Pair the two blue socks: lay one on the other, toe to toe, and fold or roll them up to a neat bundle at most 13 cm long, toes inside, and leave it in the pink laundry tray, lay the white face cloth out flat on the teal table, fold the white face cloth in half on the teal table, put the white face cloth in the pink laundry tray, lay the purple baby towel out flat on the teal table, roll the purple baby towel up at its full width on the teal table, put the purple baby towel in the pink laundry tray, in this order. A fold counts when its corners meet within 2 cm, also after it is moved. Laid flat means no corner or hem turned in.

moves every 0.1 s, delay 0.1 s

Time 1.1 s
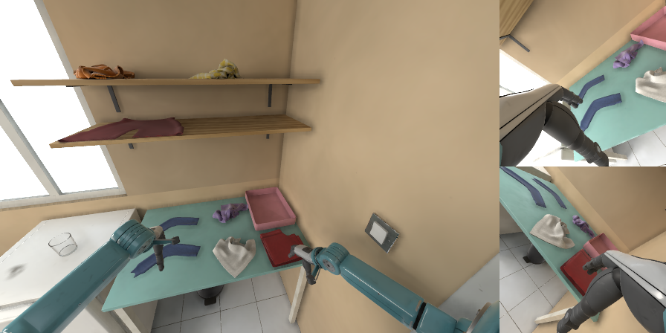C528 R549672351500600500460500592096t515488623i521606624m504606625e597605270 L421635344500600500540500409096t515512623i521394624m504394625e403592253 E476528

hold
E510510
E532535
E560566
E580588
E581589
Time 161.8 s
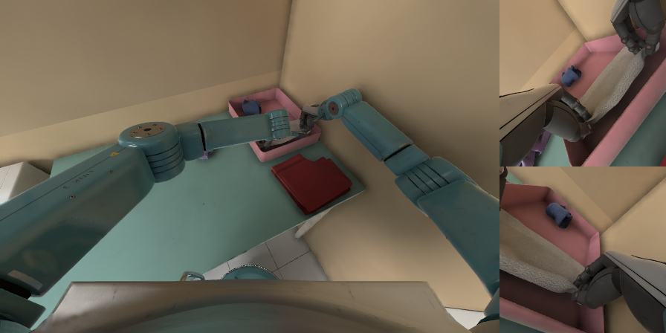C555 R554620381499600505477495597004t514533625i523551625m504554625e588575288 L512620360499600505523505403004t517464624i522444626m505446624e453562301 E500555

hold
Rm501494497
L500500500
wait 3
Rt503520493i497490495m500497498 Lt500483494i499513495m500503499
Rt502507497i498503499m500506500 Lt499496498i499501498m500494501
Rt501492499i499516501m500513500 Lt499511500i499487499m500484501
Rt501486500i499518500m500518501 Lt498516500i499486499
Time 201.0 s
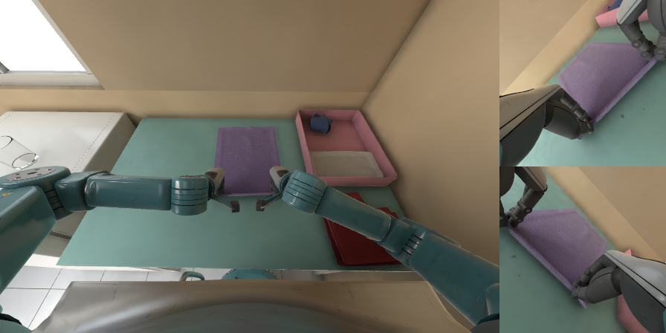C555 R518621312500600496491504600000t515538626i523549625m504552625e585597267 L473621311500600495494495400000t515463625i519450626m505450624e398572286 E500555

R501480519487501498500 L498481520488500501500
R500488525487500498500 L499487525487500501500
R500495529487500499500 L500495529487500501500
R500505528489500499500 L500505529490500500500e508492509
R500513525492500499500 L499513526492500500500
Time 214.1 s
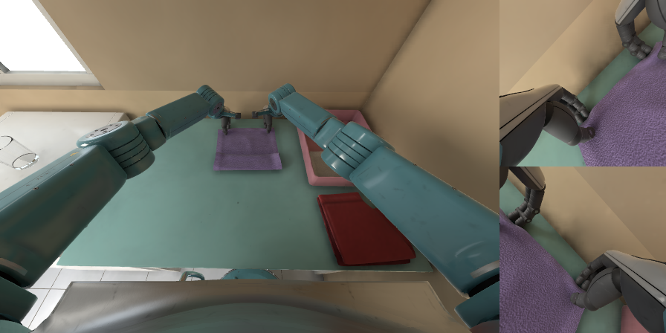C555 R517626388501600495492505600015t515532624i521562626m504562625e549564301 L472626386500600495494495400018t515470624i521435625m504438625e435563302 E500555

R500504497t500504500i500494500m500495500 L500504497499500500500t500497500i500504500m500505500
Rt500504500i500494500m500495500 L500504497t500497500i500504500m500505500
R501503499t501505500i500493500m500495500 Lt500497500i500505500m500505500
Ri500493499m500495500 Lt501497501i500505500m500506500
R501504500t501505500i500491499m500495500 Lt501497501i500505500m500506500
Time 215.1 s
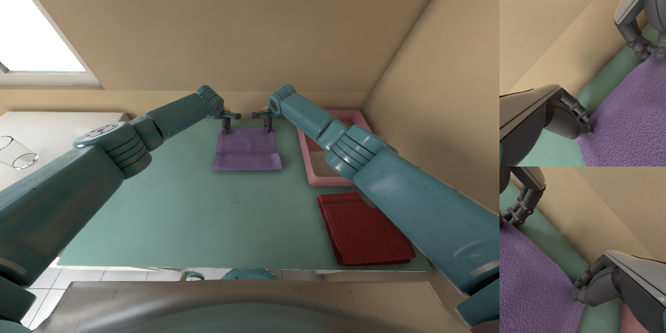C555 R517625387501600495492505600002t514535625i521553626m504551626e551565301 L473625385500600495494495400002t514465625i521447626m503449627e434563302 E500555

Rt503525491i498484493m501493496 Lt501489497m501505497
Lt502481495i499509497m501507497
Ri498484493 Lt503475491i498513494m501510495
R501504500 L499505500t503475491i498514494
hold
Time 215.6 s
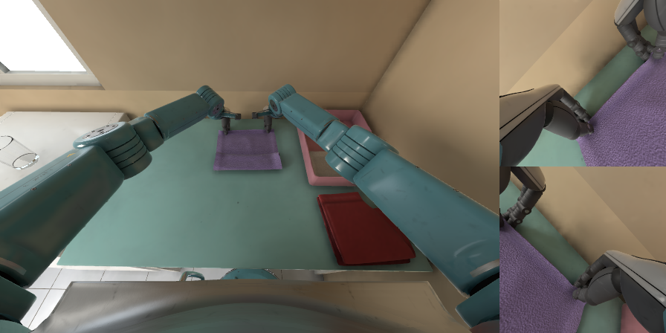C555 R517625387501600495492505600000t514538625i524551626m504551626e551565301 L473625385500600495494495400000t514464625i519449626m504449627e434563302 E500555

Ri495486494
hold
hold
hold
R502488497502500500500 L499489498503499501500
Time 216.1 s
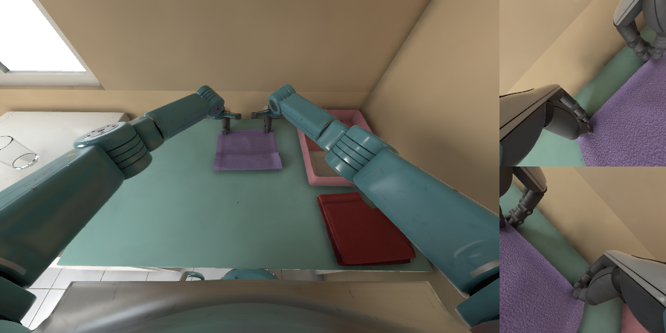C555 R517625387500600495492505600000t513538625i520552626m504551626e551565301 L473625385500600495494495400000t514464625i519449626m504449627e434563302 E500555

R502472492505500500500 L499472495506499501500
R502462484508500500500 L499461488508500500500
R502460476509500500500 L499460478509500500500
R502464470510500501500 L499463471510500500500
R502467467510500501500 L499466467510500499500
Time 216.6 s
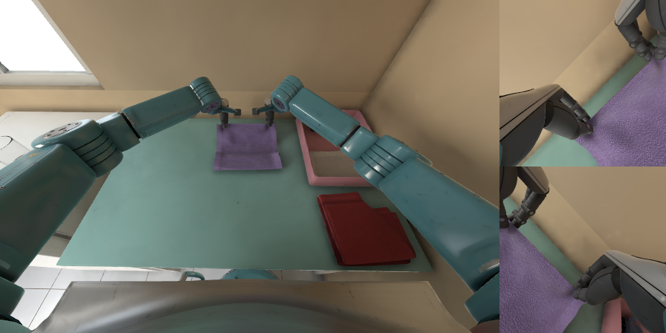C555 R517608377500600510492490599000t513538625i520552626m504551626e571570297 L473608377500600510494510401000t514464625i519448626m504449627e416560300 E500555

R502473462509500501500 L499473462510500499500e468496489
R502479458509500501500 L499480458509500500500e472498488
R502487455509500501500e526510485 L499487455509500500500e476503488
R502493454510500500500e523511484 L500493453509499500500e480508487
R502502454510501500500e519515481 L500502453510499500500e484513486
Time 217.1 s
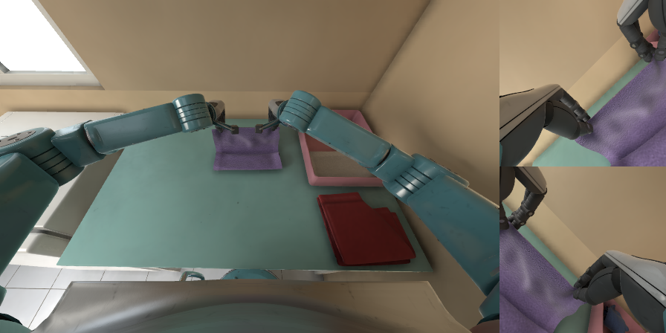C555 R517598356498596528492472596000t513539625i519552626m504551626e586576289 L473598355501596527494527404000t514463625i519448626m504448627e402561293 E500555

R502510454510501501500e516519478 L500509454510500499500e487517485
R502519456508500501500e514521476 L500518456509500499500e491521485
R502525460507500500500e511520475 L499525460507500500500e495522485
R501530465505500500500e508519475 L500530464505500500500e498523485
R501534469504500500500e507518476 L500534468503500500500e500523485
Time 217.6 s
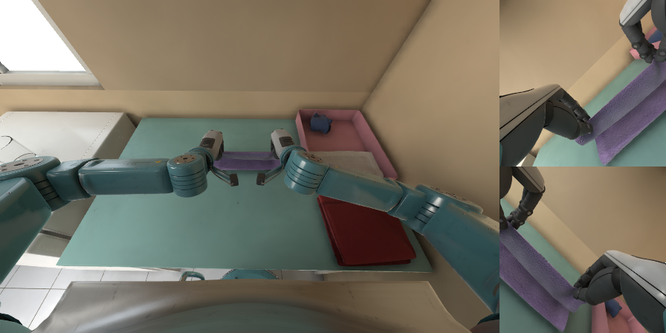C555 R518608334497591542493458590000t513539625i519552626m504551626e592586276 L474608333502591542495542409000t514463625i519448626m504448627e398572285 E500555

R501539474e505516477 L499539474502500500500e501523485
R501541480e503514479 L500541480e502521486
R501530488 L500530488
R501514495 L499514495
hold
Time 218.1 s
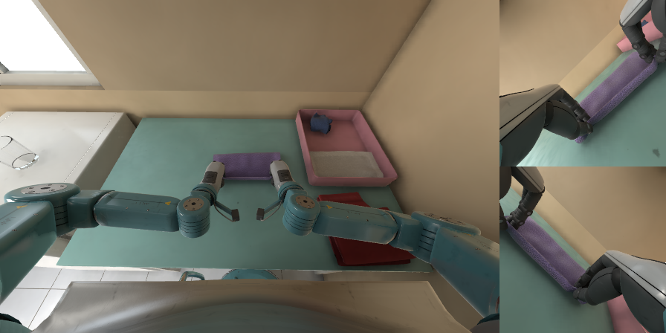C555 R518624324496590544493456590000t513539625i519552626m504551626e594593267 L474624324503590544495544410000t514463625i519448626m504448627e398581279 E500555

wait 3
Rt504517493i501489495m501496497 Lt503481493i501510495m500507496
Rt503504498i501501499m500505499 Lt502495497i502496500m500497498
Rt502491499i501512500m500514499 Lt501507499i502490499m500488500
Rt501487500i499512499m500515500 Lt501511500i501486500m500488500
Rt501485500i500515499m500513500 Lt500513500i501486499m500486499
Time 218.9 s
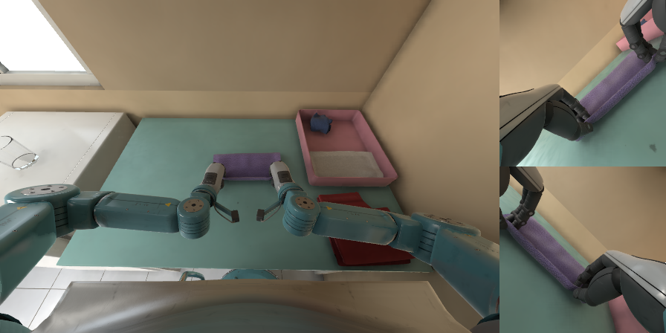C555 R518624324497590543493456590008t515536624i521558626m504560625e594593267 L473624324502590544495544410008t515465624i521442625m504441626e398581279 E500555

Rt500492501i500508500m500505501 Lt500507501i500492500m500493499
Rt500498500i500504500m500501500 Li500498500m500497499
L501500500
R500492497495500500500i500499500 L501493497495500501500t500503500
R500480493488500499500t500499500i500501500m500501500 L501482492488499501500
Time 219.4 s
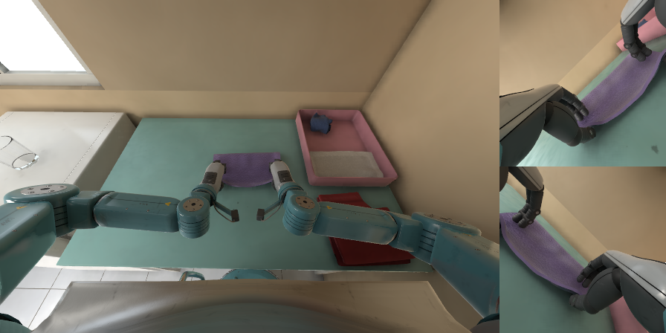C555 R518623324497590543493457590027t515526624i521568625m504568625e594592268 L474623324502590543495543410026t515473625i521432625m504432625e398580280 E500555

R499471498484500498500t500493500i500506500m500507500 L500473497484499501500t500507500i500494500m500495500
R499468508484500498500t500488500i500512500m500512500e490483528 L500469508484500501500t500511500i500489500m500489500e500476518
R499472522483500498500t500483500i500516500m500516500 L499473522483500501500t500515500i500484500m500484500e502472520
R499478533482500498500t500482500i500518500m500518500 L500479532482500501500t500517500i500483500m500482500e505474519
R499487526487500499500t500481500i500518500m500518500 L500486526487500500500t500518500i500482500m500482500
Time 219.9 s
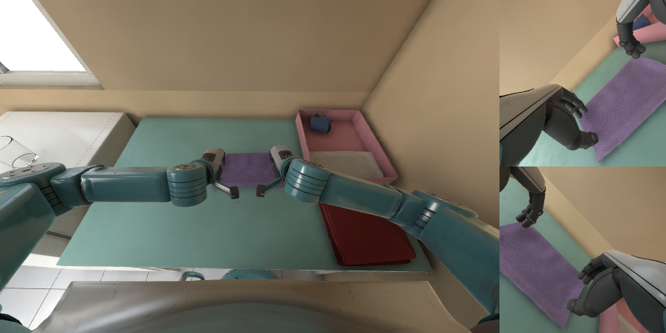C555 R518608330500599511492489599059t515510624i521584625m504584626e588583282 L473609329499599512495511401057t515489625i521417626m504417625e399569289 E500555

R499494511t500485500i500514500m500514500 L500494511t500516500i500485500m500485500
R500499501t500491500 L500499501
hold
hold
hold
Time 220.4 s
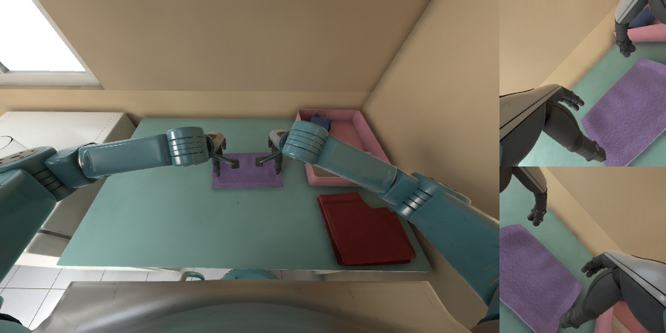C555 R518607333500600507492493599088t515495624i521598625m504598626e587582284 L474608332500600507495507400088t515505625i521402626m504402625e400567290 E500555

R500516512496500500500 L500514512496501500500
R499530524493500500500 L500528524493501500500
R499534525493500501500 L500532524493500500500
R499529518495500501500 L500528516495500500500
R500524509 L500523507
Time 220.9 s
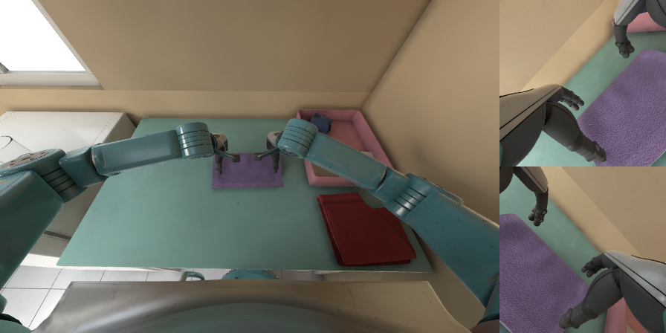C555 R517620341500600497492503600088t515495624i521598625m504598626e584584284 L474620340500600497494497400088t515505625i521402626m504402625e403570290 E500555

R499520503 L500519503
R500512500 L500512501
hold
hold
hold
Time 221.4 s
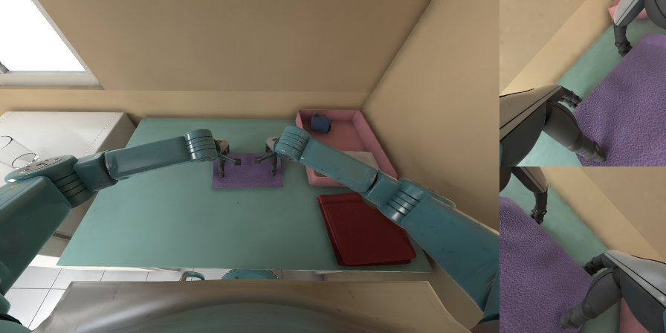C555 R517625342500600497492503600088t515495624i521598625m504598626e583585283 L474625341500600497494497400088t515505625i521402626m504402625e404572289 E500555

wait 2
R500501500t500503500i500497500m500498500 L499501500t501498500i500502500m500503500
Rt500505500i500495500m500496500 Lt501496500i500504500m500505500
Rt500505500i500495500m500496500 Lt500496500i500504500
Rt500505500i500495500m500496500 Lt500496500i500504500m500505500
Rt500505500i500495500m500495500 Lt500496500i500504500m500505500
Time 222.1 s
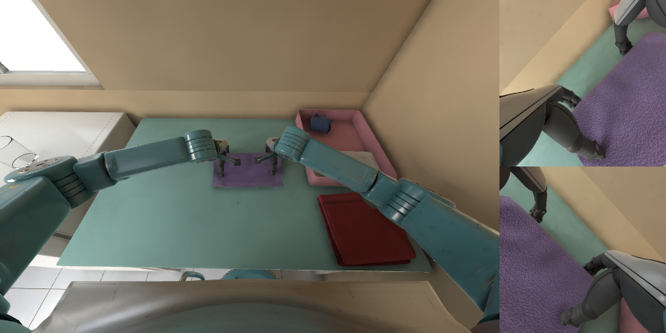C555 R517625342500600497492503600078t515500624i521593625m504594626e583586283 L473625341500600497494497400080t515501625i521406626m504407625e404572289 E500555

R500501500t500505500i500495500m500495500 L500501500t500496500i500504500m500505500
Rt500505500i500495500m500495500 Lt500496500i500504500m500505500
R500501500t500505500i500495500m500495500 L500502500t500496500i500504500m500505500
Rt500505500i500495500m500495500 Lt500496500i500504500m500505500
Rt500505500i500495500m500495500 Lt500496500i500504500m500505500
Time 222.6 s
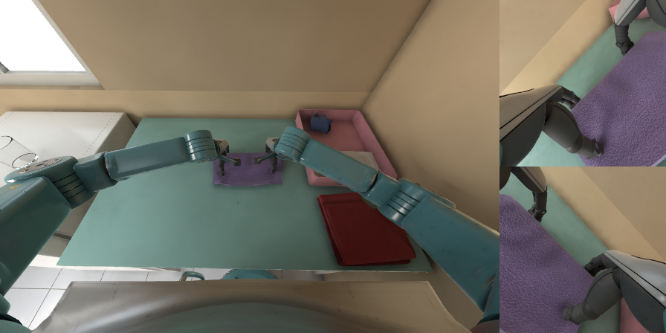C555 R517626342500600497492503600065t515506624i521585625m504587626e583586283 L473626341500600497494497400068t515496625i521412626m504414625e404573289 E500555

R500502500t500505500i500495500m500495500 Lt500496500i500504500m500505500
Rt500505500i500495500m500495500 Lt500496500i500504500m500505500
R500501500t500505500i500495500m500495500 Lt500495500i500505500m500505500
Rt500505500i500495500m500495500 Lt500495500m500505500
Rt500505500i500495500m500495500 Lt500495500i500505500m500505500
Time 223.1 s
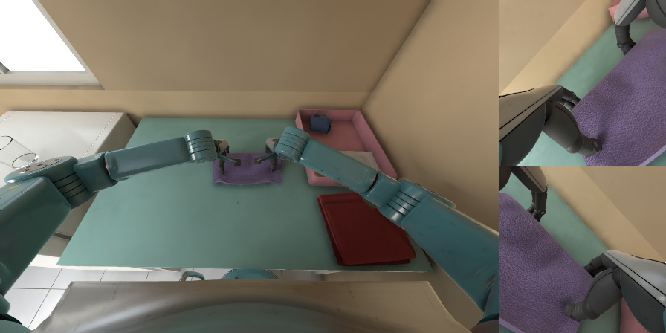C555 R517626342500600497492503600053t515511624i521578625m504580626e583586283 L473626341500600497494497400058t515492624i521417626m504421625e404573289 E500555

Rt500505500i500495500m500495500 Lt500495500i500505500m500505500
Rt500505500i500495500m500495500 Lt500495500i500505500m500505500
Rt500505500i500495500m500495500 L500501500t500495500i500505500m500505500
Rt500505500i500495500m500495500 Lt500495500i500505500m500505500
Rt500505500i500495500m500494500 Lt500495500i500505500m500505500
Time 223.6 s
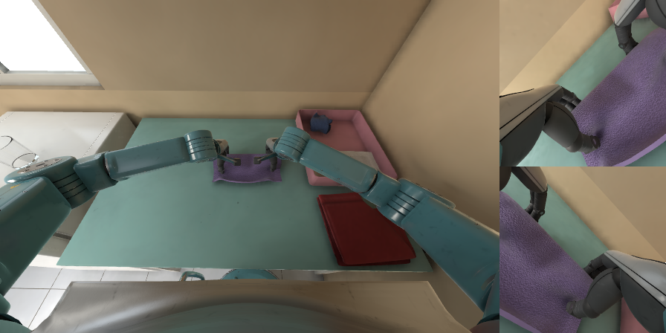C555 R517626342500600497492503600040t515516624i521570625m504571626e583586283 L474626341500600497494497400045t515486624i521424626m504429625e404573289 E500555

Rt500505500i500495500m500494500 L500502500t500495500i500506500m500505500
Rt500505500i500495500m500494500 Lt500495500i500506500m500505500
Rt501505500i500494500m500494500 L500501500t500495500i500506500m500505500
Rt501506500i500494500m500494500 Lt500495500i500506500m500505500
Ri500494500m500494500 Lt500494500i500506500m500505500
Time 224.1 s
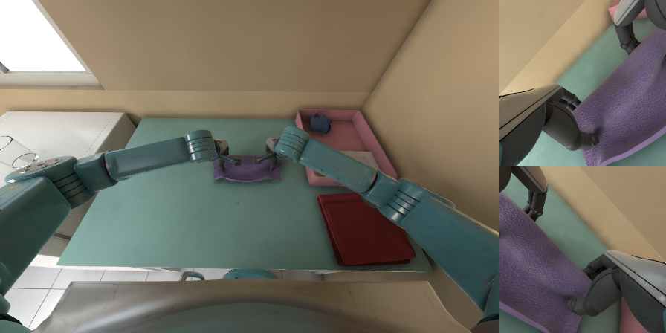C555 R517625342500600497492503600029t515520625i521563626m504563626e583586283 L474626341500600497494497400033t515482625i521432626m504435625e404573289 E500555

Rt500506500i500494500m500494500 Lt500494500i500506500m500505500
Rt500507500i500493500m500494500 Lt501494500i500506500m500505500
Ri500493499m500493499 Lt501493500i500507500m500506500
Rt500503499i500492499m500493499 L500502501t501493500i500507500m500506500
R500501501i500492499m500493499 Lt500492499i500507499m500506499
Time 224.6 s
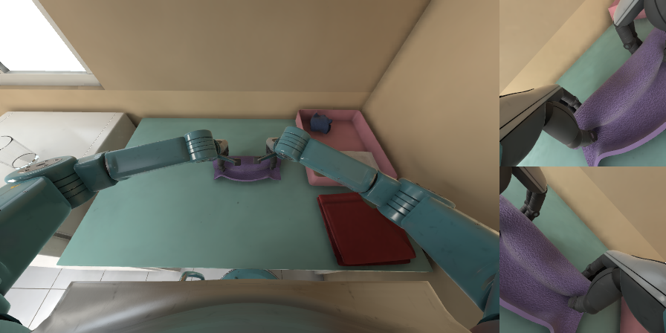C555 R517625342499600497492503600019t515522625i521556626m504556626e583586283 L474625341500600497494497400022t515478625i521440626m504442626e404573289 E500555

Ri500493499m500493499 Lt500497499i500508499m500507499
Ri500492498m500493499 L499501500i500507499m500507499
Ri500496499m500497499 Li500507499
Rt500511499i499494498m501497498 Li500507499m500507499
Rt501517497i499491496m501496497 L500502500i500506499m500507499
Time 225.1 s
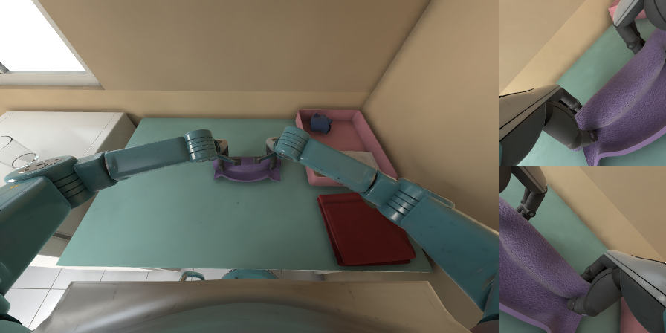C555 R517625342500600497492503600017t515519625i522552626m504551626e583586283 L474625341500600497494497400017t515479625i522447626m504448626e404573289 E500555

Rt501520496i498489495m501495497 Lt500493499i499503499m500502499
Lt501486498i499506498m500503498
Ri499492497m500495498 Lt501481497i499509497m501505497
Lt502479496i499509496
Li499509496m501507497
Rt501517497i499491497m500494498 Lt502480496i498510496
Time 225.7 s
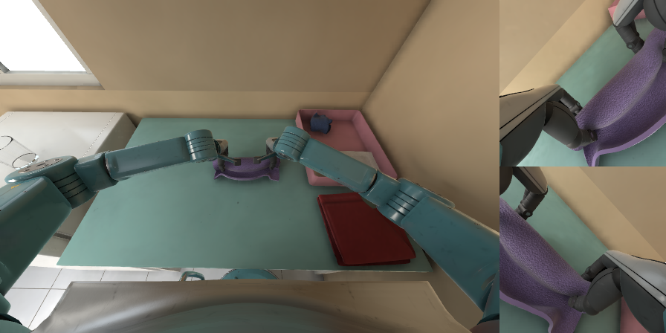C555 R517625342500600497492503600012t516523624i521549625m504550625e583586283 L474625341500600497494497400012t515477625i522450625m505449626e404573289 E500555

Ri499491496
Rt500518496i499490496
R501502500t500519496m501494498 Lm500508497
hold
hold
R500484505501500499500t500520496i497490496m500493497 L499484507502500500500
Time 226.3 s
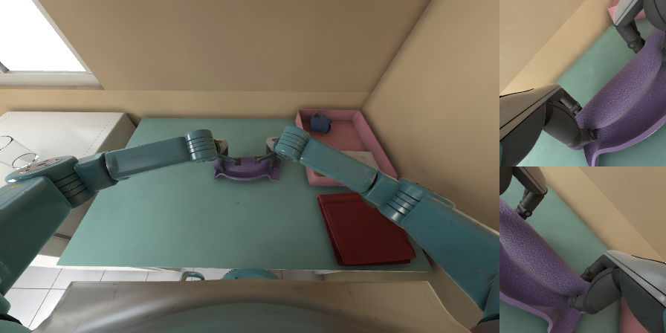C555 R517625342499600497492503600011t516523625i522548625m504549626e583586283 L474625341500600497494497400012t515477625i520450625m504450627e404573289 E500555

R501468511502500499500 L499466514503500500500
R501462521502500500500 L498461523t502480495
R501467528 L499466529501499500500m500508496
R500473532501500500500 L499473533501499500500i499511496
R500481529 L498481529e508485510
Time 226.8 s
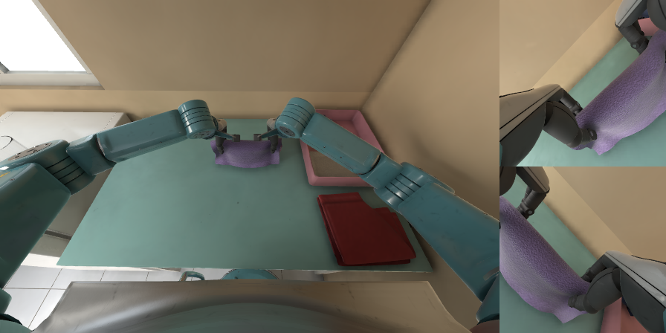C555 R517609354500600499492501600011t516523625i519549625m503549626e579578290 L473608353500600500494500400011t515476625i520450625m504450627e407565294 E500555

R501498505 L499499504500500500500
R502515478499501500500 L500515478499500500500
R502522462e515515485 L500521462
R502518458498500499500 L500518458498500500500
R502517457497500499500 L500518457497500500500
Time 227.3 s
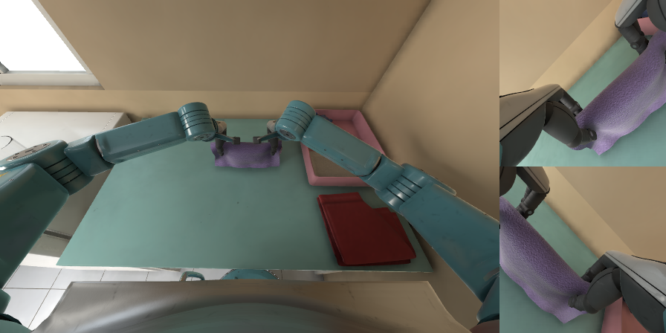C555 R517613343500600498492502600011t515523625i519549625m503549626e583581287 L474613343500600498494498400011t514477625i520451625m503450627e404568292 E500555

R502518458497500500500 L499519457497500500500
R502522459497500500500 L499522459497500500500e492511488
R502523463497500500500 L500522463497499501500
R501515477 L500515477
L500506491499500500500
